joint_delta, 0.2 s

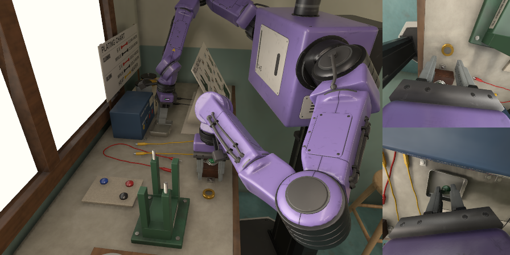R joints 124 40 26 121 70 46 52, 443 -225 853, 17 2 -98, 16 -99 1, 23. L joints 50 54 104 137 23 114 120, 309 140 867, 0 -1 -100, 98 -20 0, 47. Torso joints 774. Base. Camera 431 726 1377, -10 -85 -51, -99 11 1

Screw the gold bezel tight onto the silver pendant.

R500499500500500500501492 L471522489480489452494500 B500500500
